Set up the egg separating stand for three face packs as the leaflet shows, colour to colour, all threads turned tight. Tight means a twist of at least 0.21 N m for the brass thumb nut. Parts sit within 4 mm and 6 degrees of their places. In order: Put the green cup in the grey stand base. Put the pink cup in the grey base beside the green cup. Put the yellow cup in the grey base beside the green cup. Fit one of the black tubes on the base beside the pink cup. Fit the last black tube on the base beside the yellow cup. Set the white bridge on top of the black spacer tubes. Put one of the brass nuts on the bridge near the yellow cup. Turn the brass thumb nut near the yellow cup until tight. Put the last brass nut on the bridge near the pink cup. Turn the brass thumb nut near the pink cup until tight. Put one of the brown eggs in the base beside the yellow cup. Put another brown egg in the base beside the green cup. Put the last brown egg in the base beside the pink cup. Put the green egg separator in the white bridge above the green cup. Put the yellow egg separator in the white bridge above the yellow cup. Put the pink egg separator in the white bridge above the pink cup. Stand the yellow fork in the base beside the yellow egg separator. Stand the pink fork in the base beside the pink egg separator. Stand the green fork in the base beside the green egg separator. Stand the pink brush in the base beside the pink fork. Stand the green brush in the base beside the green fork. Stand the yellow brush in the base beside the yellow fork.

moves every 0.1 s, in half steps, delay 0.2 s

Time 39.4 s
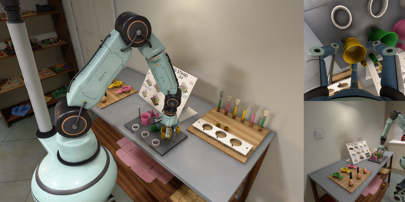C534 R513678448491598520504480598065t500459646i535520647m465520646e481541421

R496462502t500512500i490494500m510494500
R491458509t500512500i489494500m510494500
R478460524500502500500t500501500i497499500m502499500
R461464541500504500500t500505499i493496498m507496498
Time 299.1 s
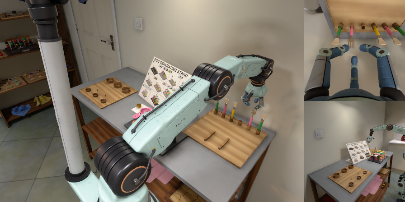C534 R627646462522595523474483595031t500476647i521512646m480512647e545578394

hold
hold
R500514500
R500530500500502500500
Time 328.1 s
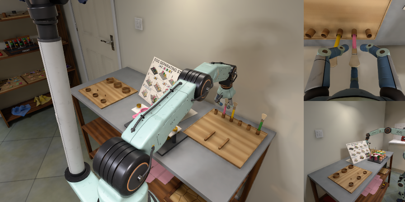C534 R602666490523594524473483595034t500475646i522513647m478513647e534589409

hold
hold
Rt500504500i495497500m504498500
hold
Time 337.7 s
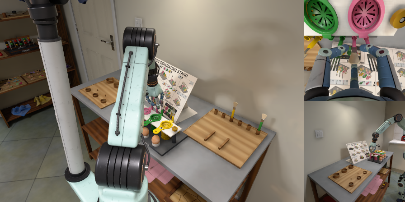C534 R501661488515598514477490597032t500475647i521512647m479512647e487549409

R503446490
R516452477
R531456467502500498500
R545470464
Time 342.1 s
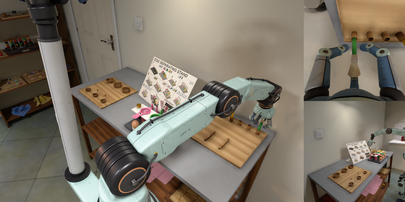C534 R638671453525594525473483595034t500475647i521512647m478513647e553592390

hold
Rt500506500i496498500m504497500
hold
Rt500506500i496498500m504497500
Rt500506500i495497500m505498500
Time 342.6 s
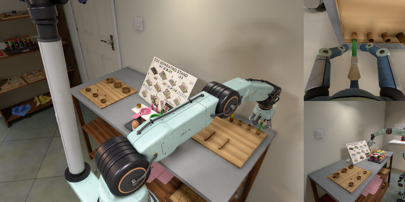C534 R638671453525594525473483595032t500476647i521512647m479512647e553592390

Rt500506500m505498500
Rt500506500i495497500m505498500
Rt500506500i495497500m505497500
Rt500506500i495497500m504497500
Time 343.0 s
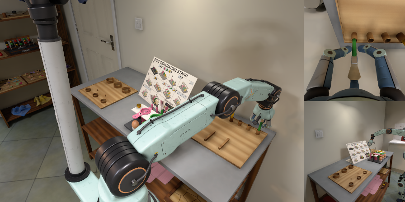C534 R638671453525594525473483595018t500485647i516509647m484509647e553592390

Rt500506500i495497500m505497500
Rt500503498i496498498m504498498
Rt500506496i492495495m508495495
Rt500509494i488493492m512493492
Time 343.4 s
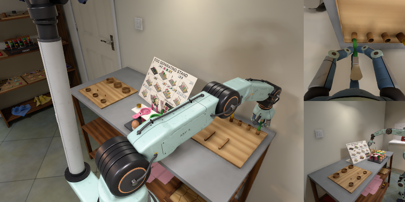C534 R639671453525594525473483595010t500490648i512507648m488507648e553592390

R500500500
hold
Rm510494494
hold
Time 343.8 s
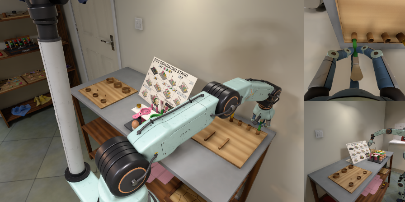C534 R638671453525594525473483595007t500491647i511506647m489507646e553592390

hold
R500486500
R500472500
R500456500
R500450498
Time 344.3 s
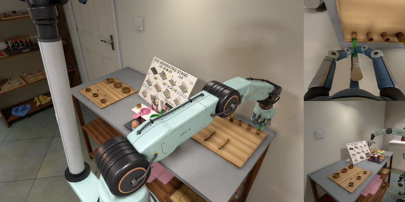C534 R638669453525594525473483595007t500491646i511507647m489506646e553591390

R497454486
R487470469
R473476446
R456480429498500502500
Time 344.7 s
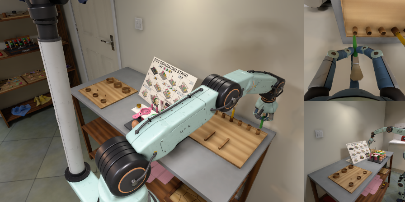C534 R638660451526593525473483595007t500491646i511507647m489506646e551585389

R436478425
R422480432496500504500
R411480445
R406482456496500504500
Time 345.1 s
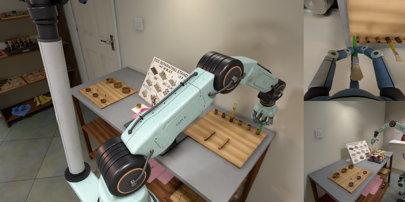C534 R627655437525594524473483595007t500491646i511507647m489506646e545563382

R403480466t500508496m510495495
R400480474496500504500
R396480482496500504500
R395482489496500504500
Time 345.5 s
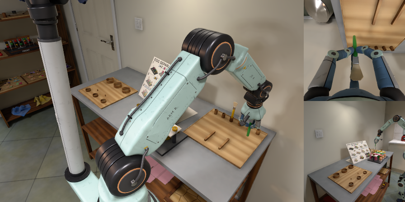C534 R607651427524594523473484595007t500491646i511507647m489506646e533544376

R395482497
R398480502498500504500
R396480509496500504500
R397480515496500504500
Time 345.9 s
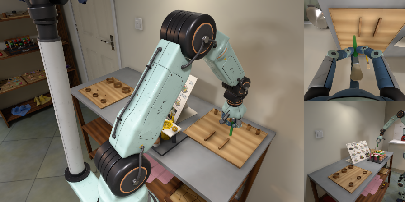C534 R584647425522595521474485595007t500491646i511507647m489506646e519533372

R397480521
R400480524498500504500
R402480532498502504500
R403480538498502504500
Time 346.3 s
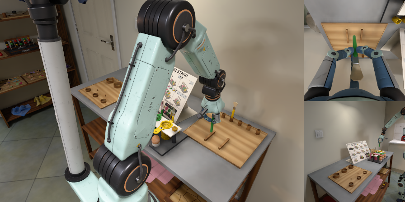C534 R562642428521596520474486595007t500491646i511507647m489506646e506525368

R405480544498500504500
R410480550498500504500
R412480557498500504500
R417480563498500504500i489493493m511496494
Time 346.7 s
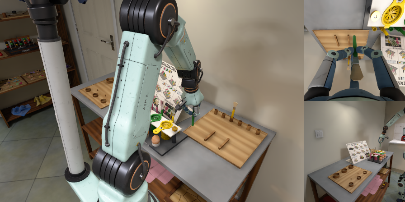C534 R541638436519596518475487596007t500491646i511507647m489506646e497522367

R424480573
R432480578498500502500
R446482581498500504500
R460486578m509495495
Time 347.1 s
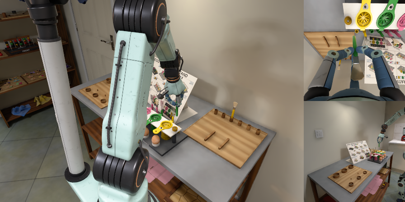C534 R523633450518597517476488596007t500491646i512506647m490507646e492523371

R477502562
R488522547500500502500
R497552534
R500578528
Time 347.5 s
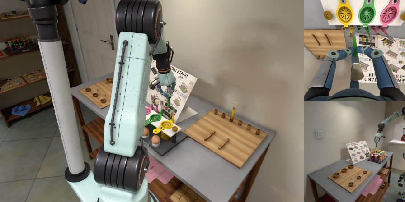C534 R516632465516597516476488596007t500491646i512506646m490507646e491527381

R500588524
R500582522
R501560514
R501538508
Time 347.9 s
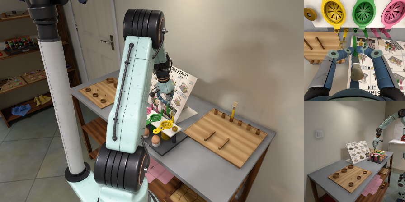C534 R515649471515598515476488596007t500491646i512506646m490507646e493534392

R500516502
hold
hold
hold
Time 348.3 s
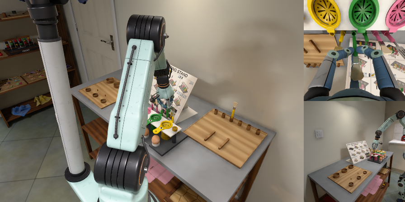C534 R515656473515598516476488596007t500491646i512506646m490507646e494539398

R502508498502502504500
R504518498502504506500
R506522496502506506500
R504522496502504506500
R502522498502502504500
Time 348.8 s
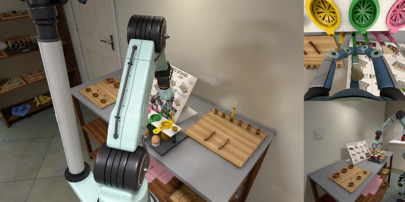C534 R516658472514598517478486597007t500491646i512506646m490507646e495539398

R500524498
R500532500t501508496i487494493m508494496
R500542500
R500536500
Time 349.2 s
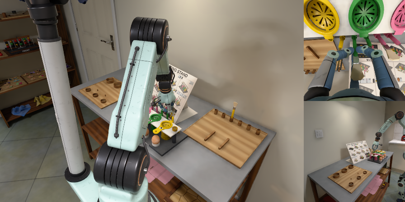C534 R516662472511598518480485597007t500491646i512506646m490507646e496541400

R498522498
R498510500
R500504500
Rt501508496m510496495
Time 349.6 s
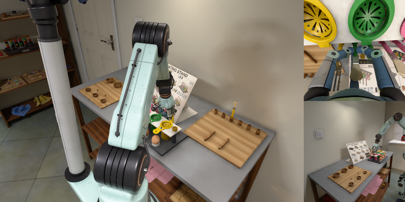C534 R516670472511598518480485597007t500491646i511507646m489506646e497545403

hold
Rt501506497i491494495m508497496
Rt500502499i497498498m503499499
Rt500499500i501500500m499500500
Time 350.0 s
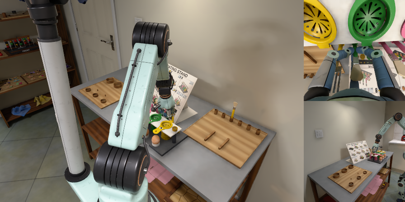C534 R516670472511598518480484597007t500491646i511507646m489507646e497545403

Rt500496500i503502500m497501500
Rt500495500i504502500m495502500
Rt500490500i506503500m493504500
Rt500493500i503501500m497502500
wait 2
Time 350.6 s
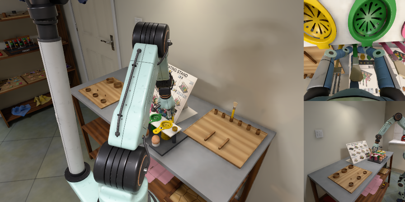C534 R516670472511598518480485597018t500485646i515509646m484509646e497545404

hold
R500486500t500495500i504502500m496503500
R500470500
R500454500i504502500
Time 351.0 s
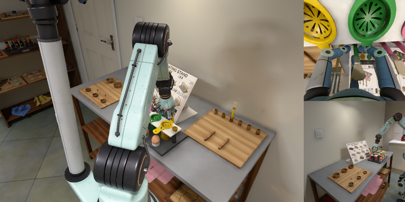C534 R516670472511598518480485597023t500481646i517510646m483510646e497545404

R500444500m498501500
R500436502
R500436500
R500440500
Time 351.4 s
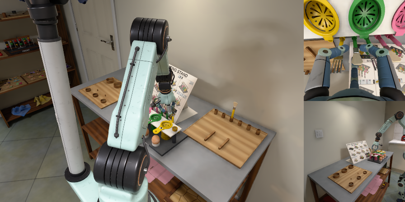C534 R516661472511598518480484597032t500476646i521512646m479512646e496540399

R500444500t500499500
R506454502
R514468503
R530476504
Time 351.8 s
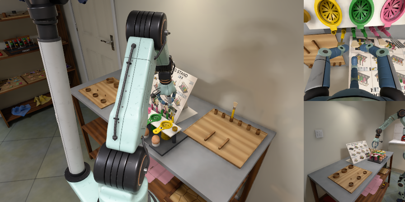C534 R516648472511598518480484597033t500476646i521512646m479512646e494535393

R547478504500500498500
R565482507502500496500
R579486508502498496500
R591488509
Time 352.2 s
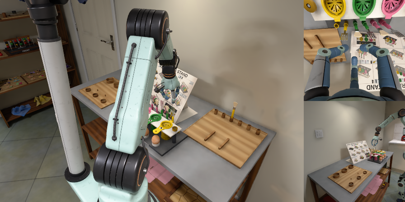C534 R522641473512598518480485597033t500475646i521512646m479512646e496534391

R599490508502498496500
R593496508
R587500509502500496500
R591508509502500494500
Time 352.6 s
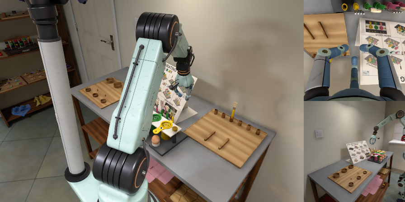C534 R541639474514597519479484596033t500475646i521512646m479512646e503537392

R597516508
R603522508502498496500
R605522509502498494500
R607522511502498494500
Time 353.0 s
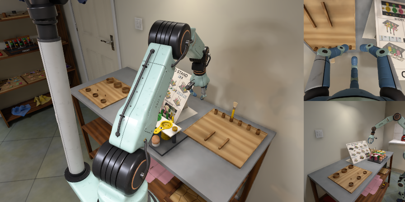C534 R561640476516597520478484596033t500475646i521512646m479512646e512544396

R605522509502498494500
R605522509
R605522509502500496500
R599522510502498494500
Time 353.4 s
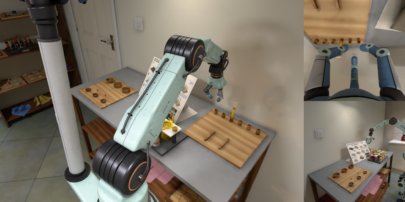C534 R584645479519596521476484596033t500475646i521512646m479512646e524556400

R589518509
R565512507504500496500
R541508505
R520502502
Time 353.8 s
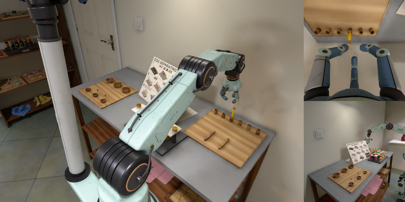C534 R606649481521595521474485595033t500475646i521512646m479512646e535576403

R506500502500500498500
hold
hold
R500500500
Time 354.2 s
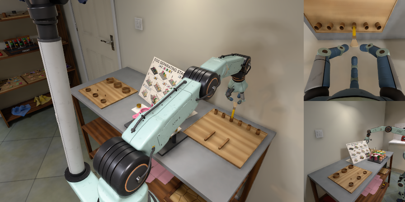C534 R611650481522595522474484595033t500475646i521512646m479512646e538583404

hold
R500506500
R500518498500498500500
R500536498
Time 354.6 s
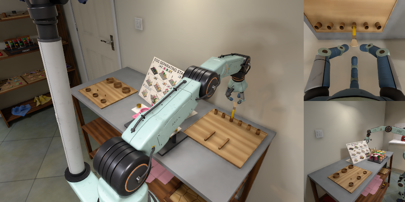C534 R611650481523595522474484595033t500475646i521512646m479512646e538583404

R500554498
R500564500
R500568500
R500560500
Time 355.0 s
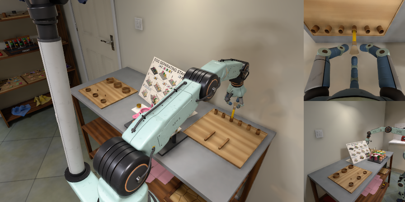C534 R611659481522595522473484595033t500475646i521512646m479512646e539585404

R500544500
R500524500
R500510500
hold
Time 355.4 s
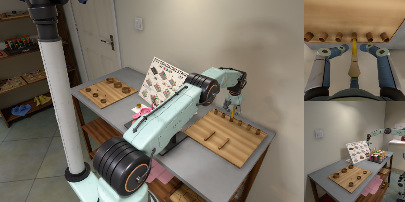C534 R611670481522595522473484595033t500475646i521512646m479512646e540591405

hold
Rt500504500i496498500m504498500
hold
Rt500504500i496498500m504498500
Rt500504500i496497500m504497500
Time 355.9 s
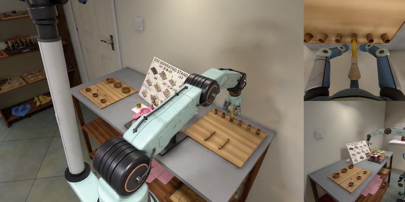C534 R611671481522595522473484595030t500477646i520511647m480512646e540591405

Rt500504500i496497500m504497500
Rt500504500i496497500m504497500
Rt500504500i495498500m504498500
Rt500504500i495498500m504498500
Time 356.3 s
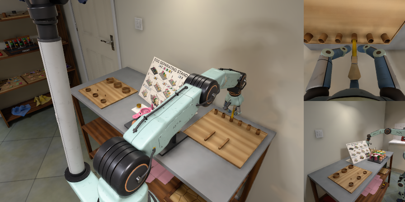C534 R611671481522595522473484595019t500482646i515508647m485509647e540591405

Rt500504500i495498500m504498500
Rt500504500i495497500m505497500
Rt500501500i499499499m501499499
Rt500503498i495497496m505497496
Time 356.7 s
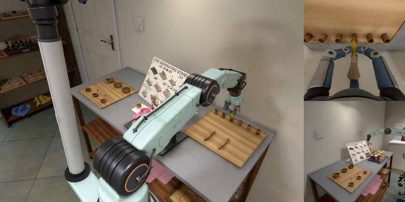C534 R611671481522595522473484595010t500486647i510506647m488507647e540591405

Rt500506496i491494494m509495494
Rt500508495i489493493m511494493
Rt500508496i490494494m510494494
Rm510495495
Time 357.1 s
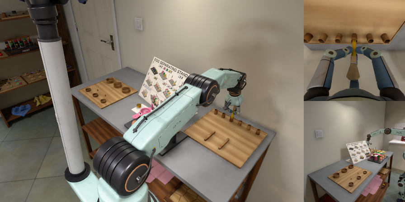C534 R611671481522595522473484595008t500487646i509506646m490506646e540591405

hold
hold
R500488500
R500474500
R500458500
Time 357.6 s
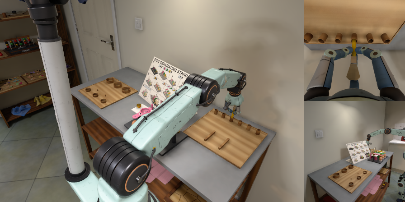C534 R611671481522595522473484595007t500487646i509506646m490506646e540591405

R500450498
R499456488
R492472477
R473480462498500502500
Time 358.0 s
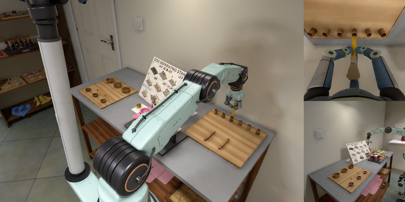C534 R611662481523595522473484595007t500487646i509506646m490506646e539587405

R450482452
R427480448496500502500
R416480449496500504500
R410484453496502504500
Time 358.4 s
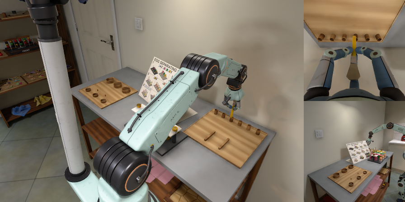C534 R604657472522595522473484595007t500487646i509506646m490506646e535570400

R406486458496502504500
R401488462497500506500
R401490466497500506500
R399496470494502504500
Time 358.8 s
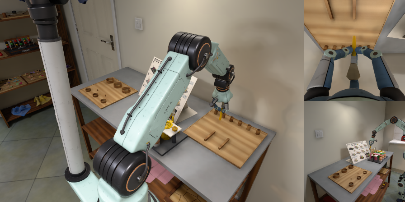C534 R584654462520596520474486596007t500487646i509506646m490506646e525551394

R398498474494502504500
R398500480496500504500
R398504484497500506500
R399508490
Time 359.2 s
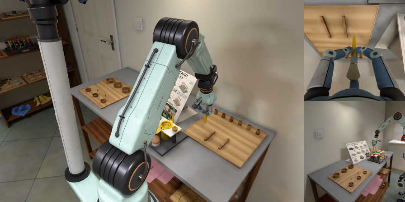C534 R562653456518597517475487596007t500487646i509506646m490506646e514540389

R399508496496500504500
R408508504496500504500
R421508513
R447508518498502504500
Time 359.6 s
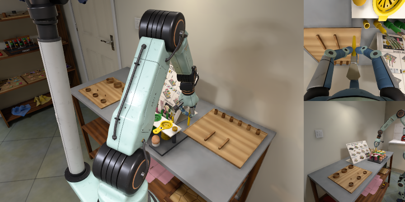C534 R540654454515598515476489596007t500487646i509506646m490506646e505534387

R471506518
R489502511i491493495m509494495
hold
R500500500
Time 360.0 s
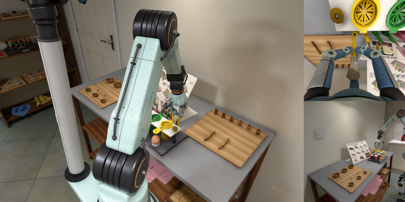C534 R530656457513598514477489597007t500487646i509506646m490506646e500534389

hold
R500502502500498500500
R500510502498496500500
R500518504498494500500
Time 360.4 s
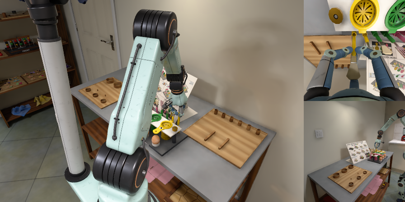C534 R530656457513598514477489597007t500487646i509505646m490505646e500534390

R502522504498494498500
R502524502
R500524500
R498522500
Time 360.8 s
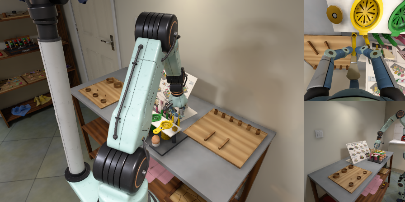C534 R530660458513598513473491596007t500487646i509505646m490505646e501536392

R498530500
R500540500
R500534498
R500520498
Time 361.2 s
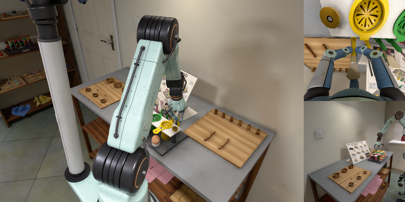C534 R530666458513598513473491596007t500487646i509505646m490505646e502539395

R500508500
hold
hold
Rt500504498i495497497m504497498
